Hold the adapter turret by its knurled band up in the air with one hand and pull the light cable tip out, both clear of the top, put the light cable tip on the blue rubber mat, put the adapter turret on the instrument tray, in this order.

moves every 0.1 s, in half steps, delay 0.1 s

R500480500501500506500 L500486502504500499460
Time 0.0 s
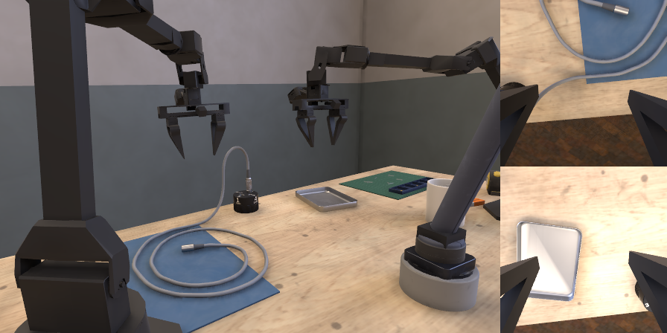C512 R543527439502600500410501457066 L470527417500600499409499458066

R496472499505498509500 L501478504511504496500
R492460499510494516500 L505466507520512491500
R486456496515488521500 L507458509527520486500
R481458493518484525500 L508454511533528481500
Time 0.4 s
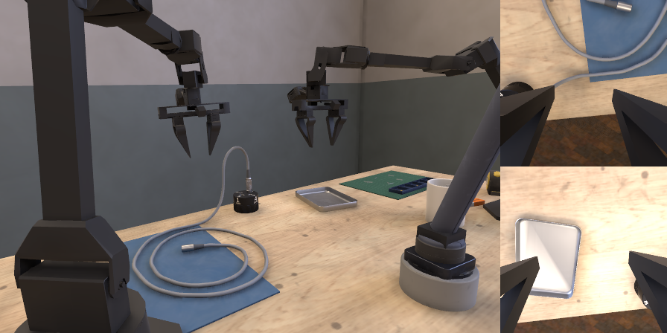C512 R542527439500600502410501456066 L470526418502600502408503462038

R479462491520482528500 L510460516534530479500
R477470490522484528500 L509466518534530479500
R477472490524482528500 L512468516534530479500
R475472490524482528500 L514466516534532479500
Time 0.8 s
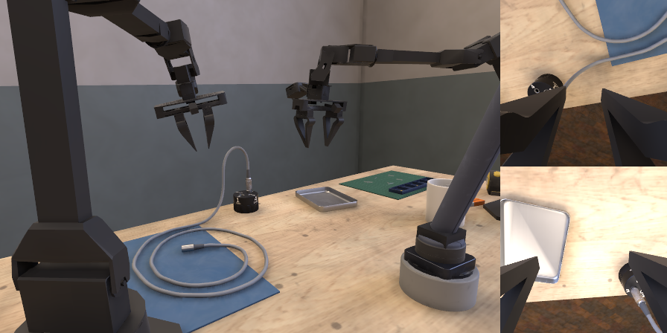C512 R539527438489599512414497448066 L472523420514598515403517481026

R475472490524482528500 L514466514534532479500
R475472492524482528500 L514466516534532479500
R475470494522482528500 L512466516534530479500
R475470492522482528500 L512466516532530479500
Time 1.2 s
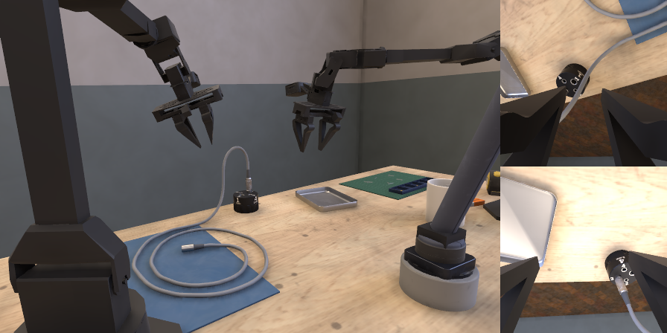C512 R535529437477595522420495440066 L474521423529592526404529504026

R473470492522484528500 L512470516530530478500
R473472492524484528500 L513478518528530478500
R471472493524484528500 L513484518528530478500
R471474493522484528500 L513488518526530478500
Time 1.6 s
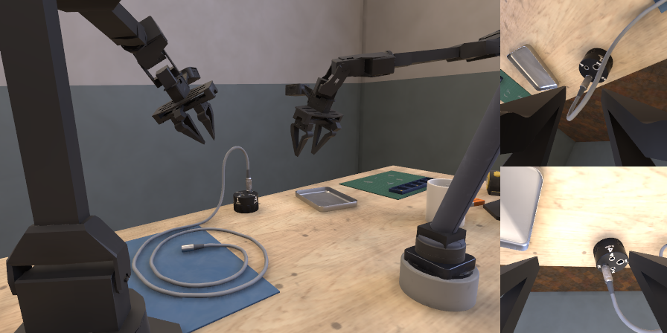C512 R530531436465589531427495432066 L476519425544584532411537527026

R468478495522484528500 L513490518526530478500
R468488497522484526500 L513484518526530476500
R464498498524482526500 L513476518528532476500
R462510500524482524500 L513470518528532476500
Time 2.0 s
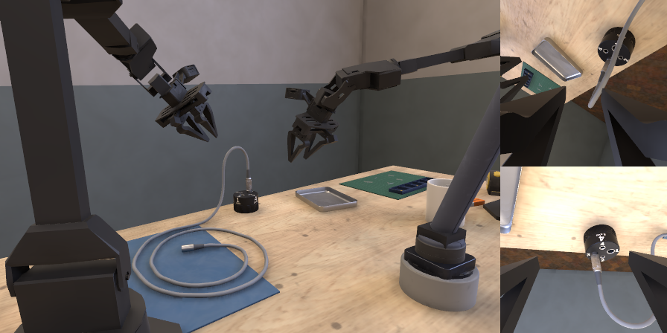C512 R525533436453580537433496426066 L478518428559573534423540549026

R457520503524484524500 L513468520530532478500
R454532507523484522500 L513466522530532478500
R449544514523486522500 L513468520530532478500
R446548522521488522500 L513468520530532476500
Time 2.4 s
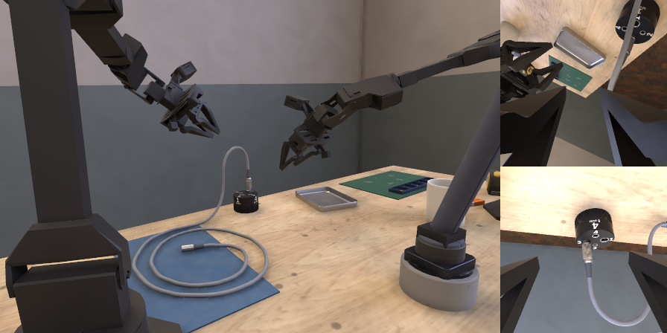C512 R519538437441569543439497421066 L480516431573561531439539568026

R441550529519492521500 L513470518530532476500
R440546535517496521500 L511470518530532478500
R444538534515498521500 L510472516526528480500
R451522527511498518500 L508472513521524483500
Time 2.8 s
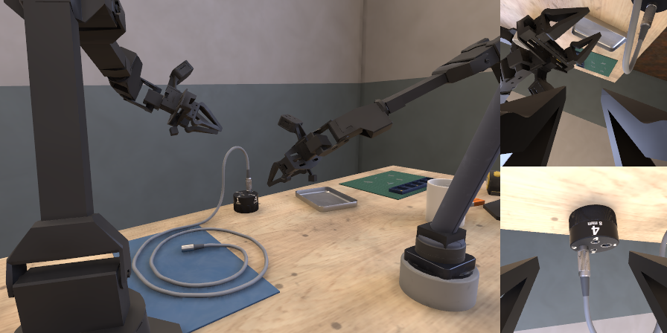C512 R511549440434558547441498419066 L482514433585548524457534584026

R463508516510496514500 L505476509516516488500
hold
hold
R487478504
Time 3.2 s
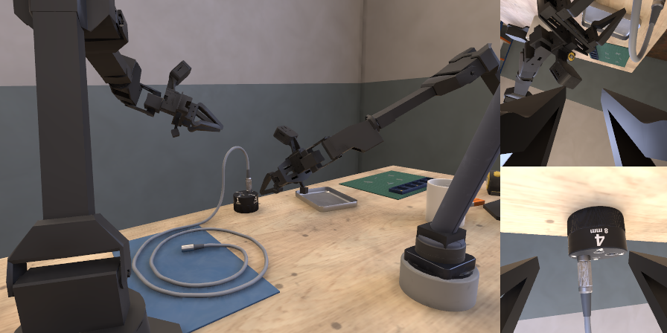C512 R507554443431553548442499418066 L483513434589542519467531589026

hold
R480478501503500507500 L499482506509504495500
R464480498505498509500 L501480506511508492500
R449480504507498509500 L503480509516516488500
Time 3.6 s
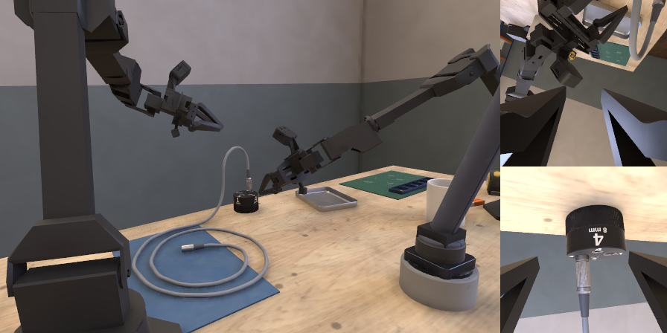C512 R505554443430552549443499418066 L483513434590540518469530590026

R441482515506500511500 L506478511520520487500
R437480526506500511500 L508478511523524485500
R435478536506502513500 L509476509523526483500
R440474543504502513500 L509478508521524485500
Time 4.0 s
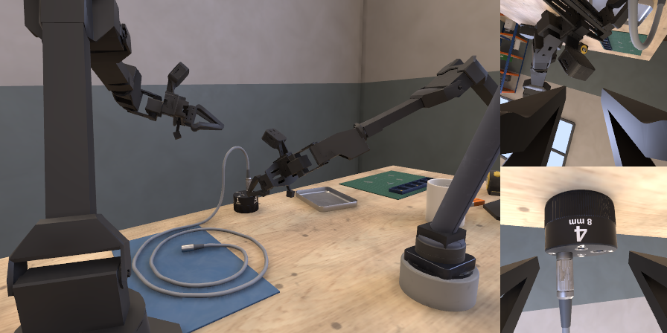C512 R497555444428549549444500417066 L484512435594533511480524595026

R445472540504502513500 L507478507518520487500
R459472530 L507480505
R473474516
L506482503507504497500
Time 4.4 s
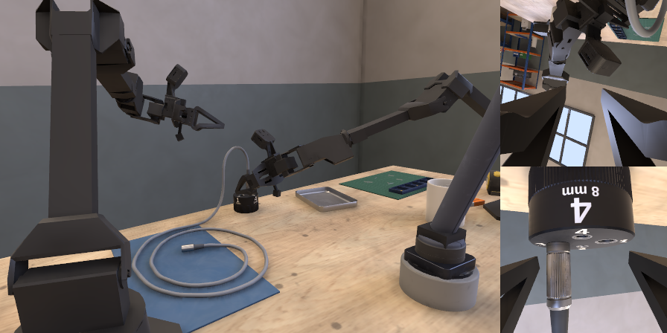C512 R490555450427545551443500418066 L484512436596527504491518598026

hold
R489474502
R480478509501498508500 L506482501509504495500
R466486521502498511500 L508480503511510492500
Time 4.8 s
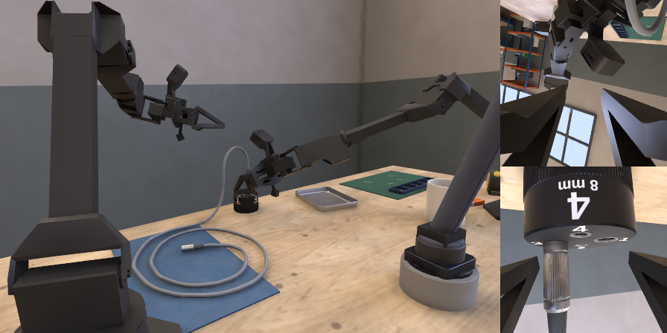C512 R489555450427545551443500418066 L485512436596527503492518598026

R456494531504500511500 L509478506516518488500
R454500537504500511500 L511478506521524485500
R467508529 L513478506523526483500
R483520516499500504500 L513478506525528484500
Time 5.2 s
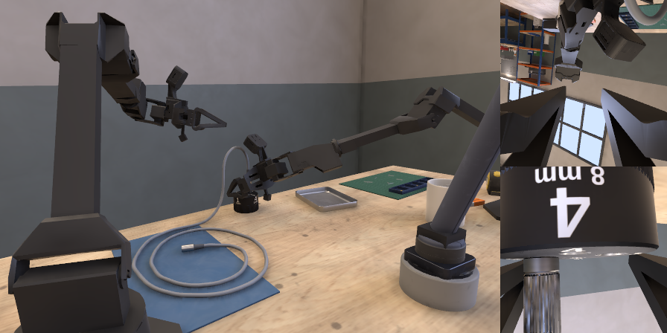C512 R484558454425542551443500418066 L486511437598521496502511599026

R498528502496500499500 L511478506523526485500
R503528492494500497500 L510478504518520487500
R504518490494500497500 L506480501514514490500
hold
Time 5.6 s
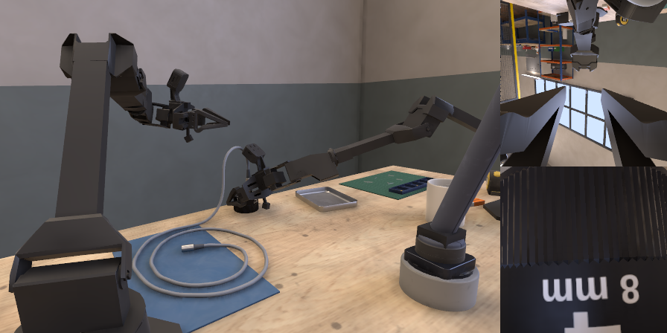C512 R484566455427545551442499418066 L487510438598514484516501599026

hold
R497490495
hold
R497488495500498502460
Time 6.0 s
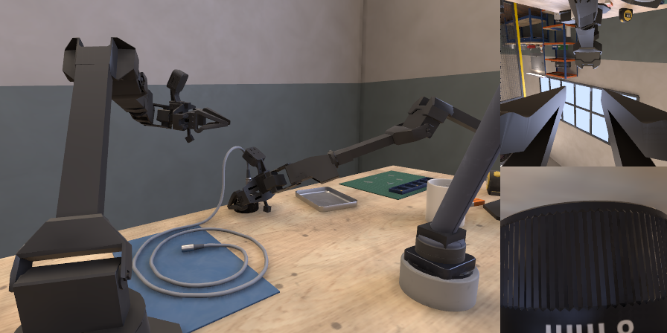C512 R484567455427546551442499418066 L487510438598514483517500599026

R497486495502498502460
R496484497502498502460
R496484497502500502490
R496486497500500502490
R496486497500500502490
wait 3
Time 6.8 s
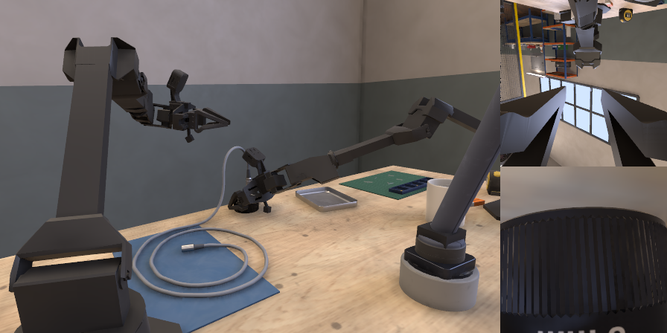C512 R484568454427546550443499418062 L487510438598514483517500599026

hold
R509456481501494508500 L509478497
R522432465502490512500 L517476495506500499500
R539426446502484512500 L526476492508498499500
R544426430504482511500 L534478491
R547426420504478511500 L538476490
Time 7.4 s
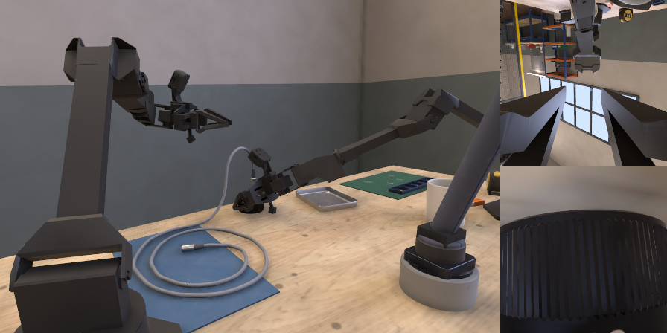C512 R489568452425546548444497417063 L488511438598513483517500599026

R546426416504478511500 L540474490
R546428416504478511500 L544476491
R545428420506480511500 L546476489509498497500
R547428424506480511500 L546476489
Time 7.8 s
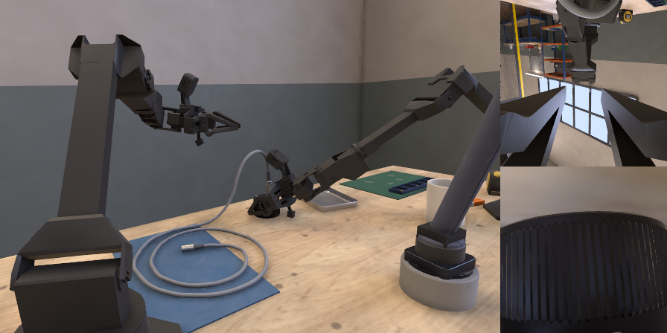C512 R498568441421546541452497412062 L494513437598514484517500599026

R548430429506482511500 L546476489
R550428427506482513500 L546476491
R550426427506482513500 L546476491508498499500
R546412430506482515500 L548476492
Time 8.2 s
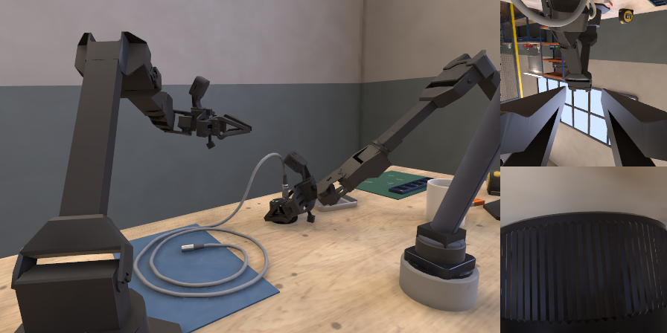C512 R508568430418546534460498408062 L501515437598513484516500599026

R540394440505484517500 L546476491
R531374458503490517500 L546478491509498497500
R521358481502496514500 L544478491509498497518
R511342506500506514500 L542474491
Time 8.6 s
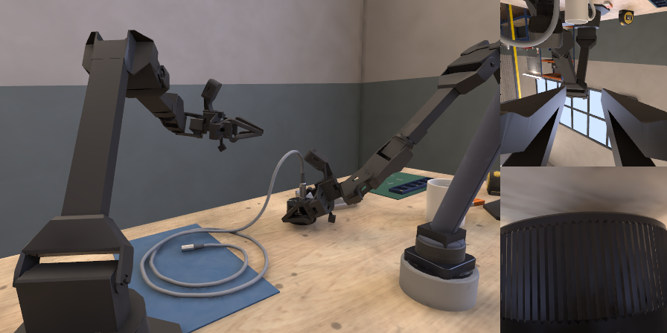C512 R517563420415545528468499405062 L508517436598514485515500599026

R503330529497516516500 L538468490509498497500
R500322551495528517500 L534464489
R497320568493538517500 L532462491
R496326572493540519500 L526462492
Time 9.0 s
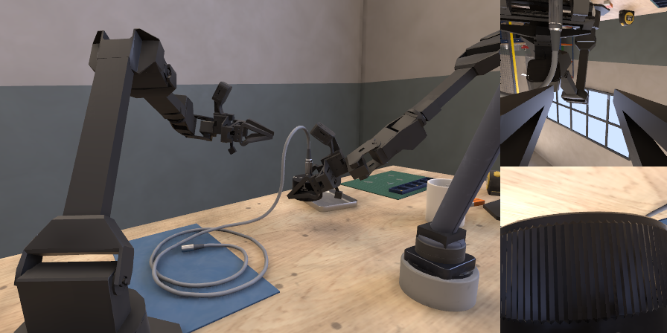C512 R520548422417545533464501407062 L514519435598514485515500599044

R502344565491536517500 L521464493
R501376545493526517500 L515464494
R498400522
R497418508
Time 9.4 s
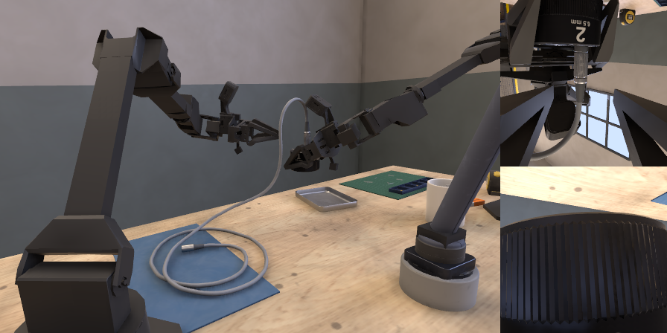C512 R521534432424545547447500415062 L518519435598514485515500599044

hold
hold
hold
L505464495508498499492
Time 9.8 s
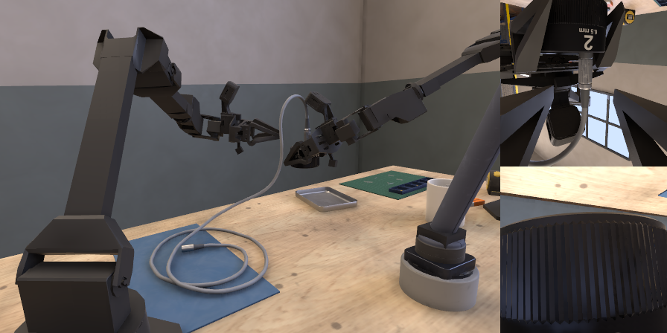C512 R521533433425545549445499417062 L518519435598514486515500599044

L521464495507498505500
L541466495508500513500
L562472492507500519500
L574474492509502520500
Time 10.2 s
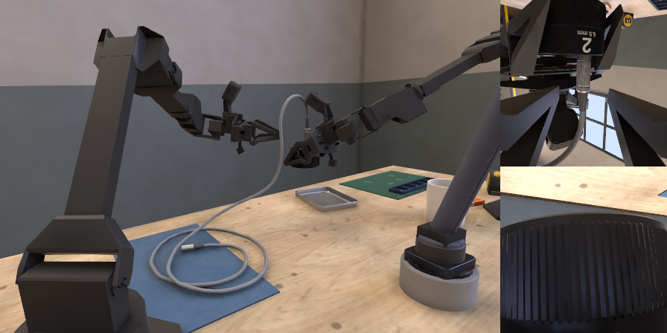C512 R521533433425545549445499417062 L521520435597518486514503599036

L572474491508500511500
L562474494507500505500
L541474498
hold
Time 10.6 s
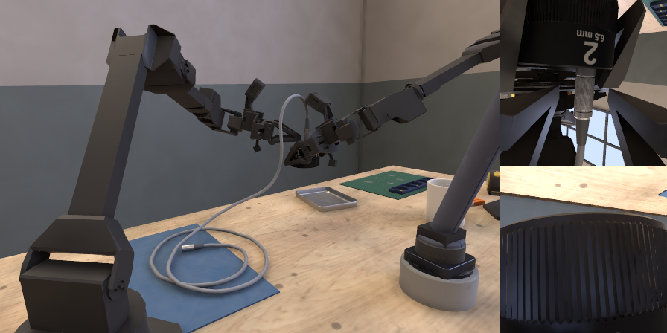C512 R521533433425545549445499417062 L531521433595526485514504599036

hold
hold
L513482506505498497493
L525486508503498496464
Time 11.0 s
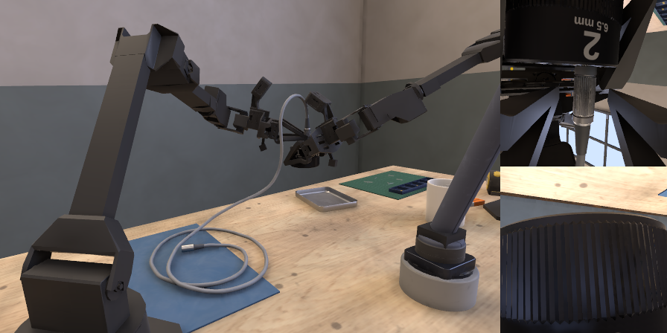C512 R521533433425545549445499417062 L534521433595526485514503599036

L527488506
hold
hold
L510482504
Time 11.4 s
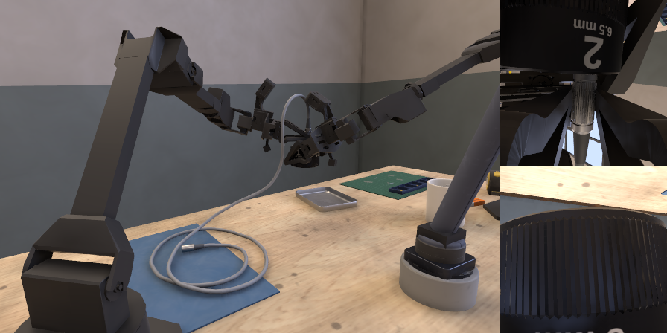C512 R521533434426545550444498417062 L536521434595526486514504599015

hold
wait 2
R496468489504496515500 L508474501505500497500
R500506488508496513500 L508466499507500497500
R500532488510496514500 L509458497
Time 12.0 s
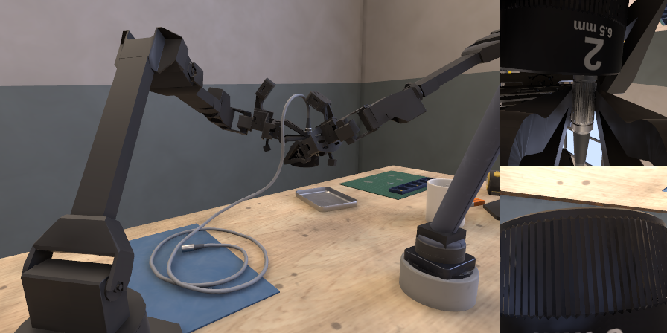C512 R521532434425543550443497418062 L536521434596526486513504599014

R500554488511496510500 L507448495509500495500
R499566492 L505438497509500493500
R499568494 L505430497
R499562494 L502428498
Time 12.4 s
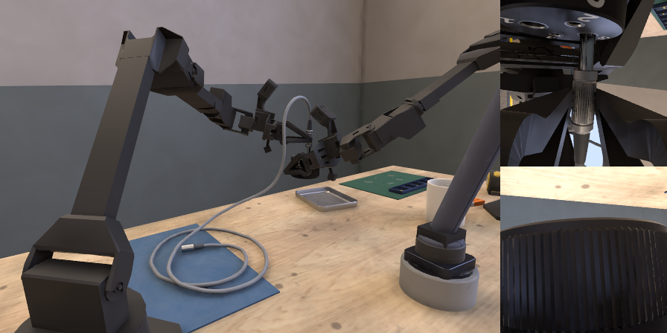C512 R521544433422538550444497417062 L537522433595527485514505599015

R495536495 L500432498
R493514495
L499440496
R494484497
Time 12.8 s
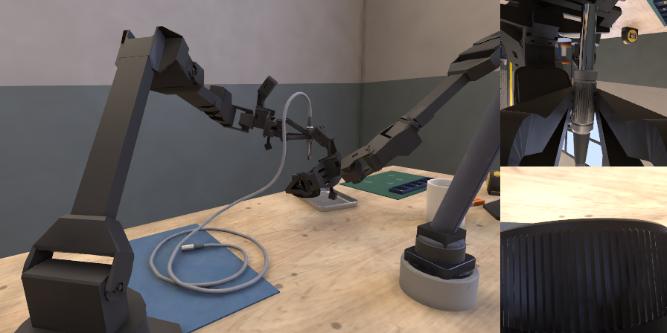C512 R521551433423539550445498417062 L537520433595527485514505599015

hold
hold
hold
R501474508501504506500 L484464485509500506500
R505468517499508506500 L470478473509502518500
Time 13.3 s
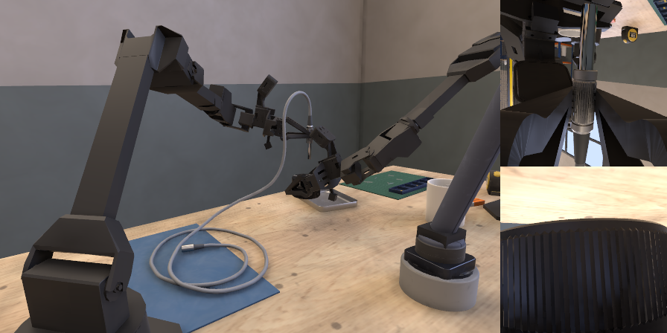C512 R521551433423538550445498417062 L537520433595527485514504599015

R510462528499512508500 L454488460511502530500
R512456536499514508500 L447486453514502537500
R515446545500516510500 L442480448518502539500
R516440549500516512500 L442478446520504542500
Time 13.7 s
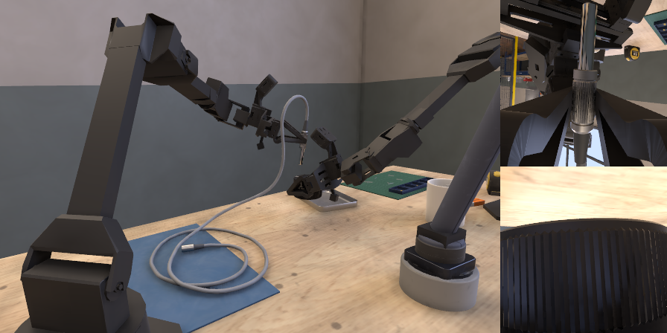C512 R523552435425540553441498419062 L532523429590541484515504599015

R516438549500516512500 L442480446520504542500
R518442552500518512500 L442486446518504541500
R518448552500518510500 L442490444518506541500
R520452552500518510500 L442496442518506541500
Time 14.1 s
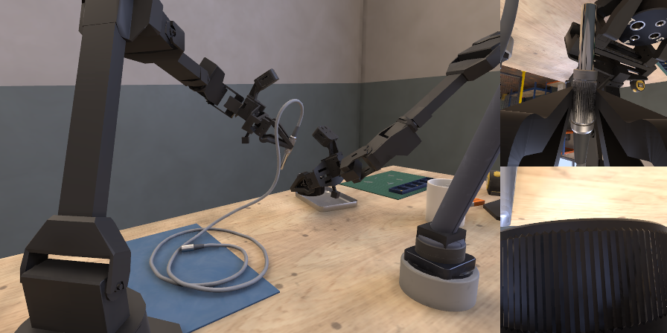C512 R527552442430540559435497424062 L522525420577562485518502598015

R520454552502518511500 L440500442519506544500
R520454554502518511500 L439504441520506542500
R520454552500518510500 L437510441520506542500
R520458552501518508500 L436516443520506542500
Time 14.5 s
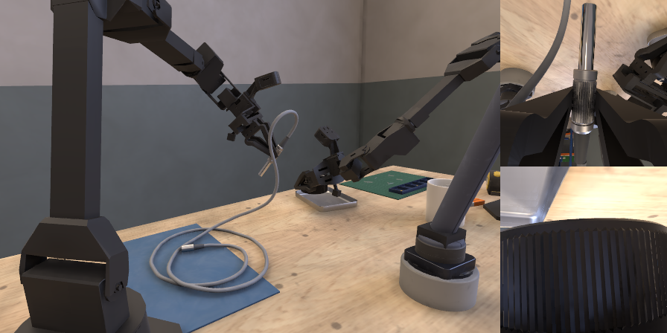C512 R530553450436540566428498431062 L512529411559580487521500598015

R520462550501518508500 L434522443520506542500
R520464550501518506500 L432524444520508542500
R520470550501518506500 L430528442520508542500
R520476550501518504500 L430534442520508542500
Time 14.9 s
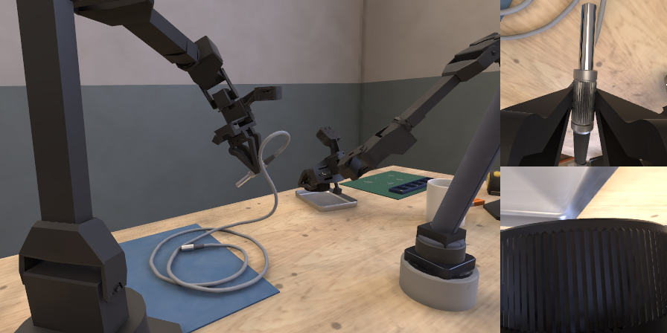C512 R535554458444542572421498439062 L500536401534594493526498596015

R518480550501518504500 L430538442520508542500
R516484549501518504500 L432542443520508540500
R512482549501516504500 L432542444520508540500
R509480546503516507500 L432542444520510542500
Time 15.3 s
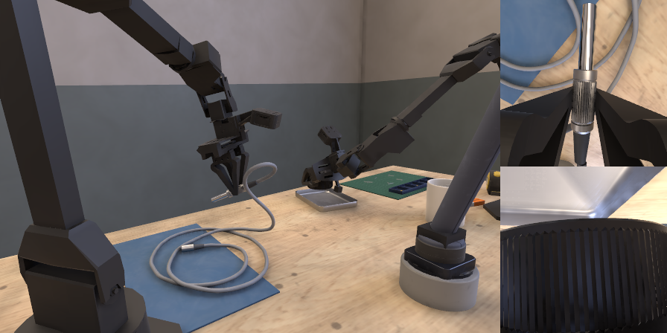C512 R539555464450542576416498446062 L490543392514599498530498595015

R505474543503514507500 L434542445520510542500
R502474537503512507500 L436542447518510539500
R501474531503510507500 L445534455517508533500
R498474524503508507500 L455524466514508527500
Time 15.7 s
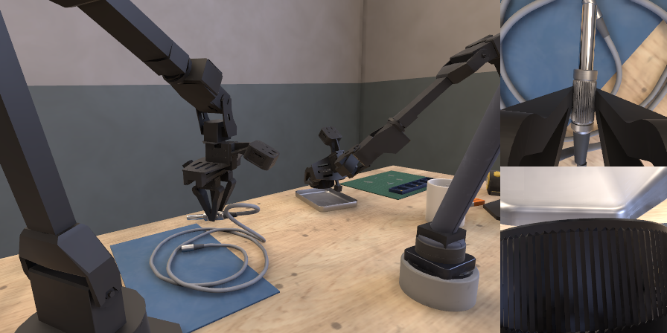C512 R541555470456543579412498453062 L479552382490599506535498594015

R495474517 L471512479511506518500
hold
hold
hold
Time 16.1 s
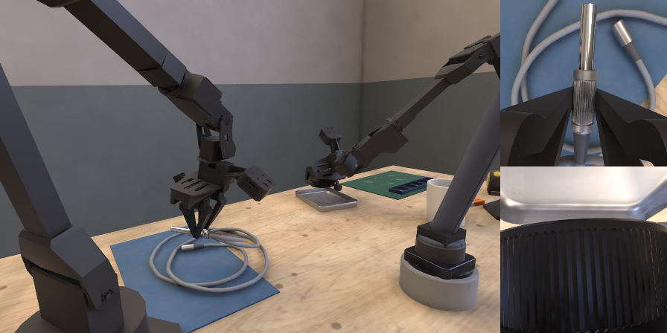C512 R543556472459543580411498455062 L474556377478597511538498592015

hold
L500508500502510502500
L498524498499520504500
L499540496497532506500
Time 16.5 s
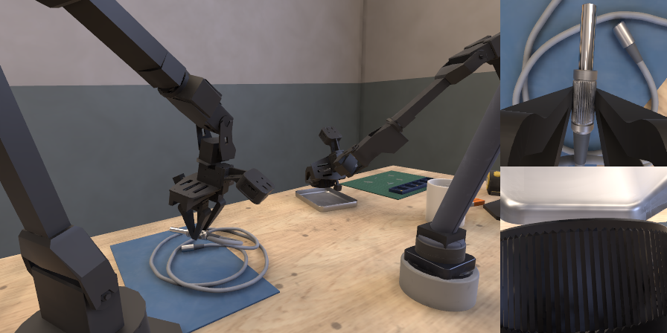C512 R543556472459543580411498455062 L473557377477597512541498591015

L499548496499536508500
L500542498501534506500
L500532500501528504500
L500524502502516502500
